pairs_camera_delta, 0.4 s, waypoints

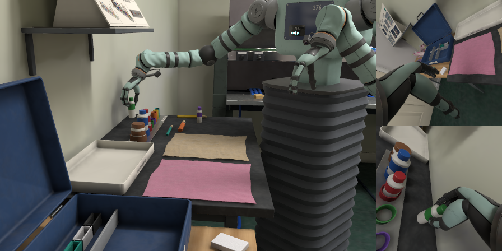R -242 -92 1505, -1 96 27, -71 19 -68, 22, tips 13 22 104, 19 57 105, 3 55 105. L 312 -101 959, 0 96 27, 77 -17 61, 81, tips 13 10 103, 18 -89 104, 3 -90 105. Base. Camera 413, 0 -96 -26

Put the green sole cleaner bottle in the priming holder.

R: position x=+65 y=+1 z=-20 rotation rx=-0.8 ry=+12.2 rz=+3.7 grip=-14 thumb thumb_x=+2 thumb_y=+16 thumb_z=-4 index index_x=-1 index_y=-13 index_z=-3 middle middle_x=+0 middle_y=-4 middle_z=-2 | L: position x=+0 y=+1 z=-1 rotation rx=+0.0 ry=+0.0 rz=+0.1 | base forward=+1 left=+0 turn_left=+0.1
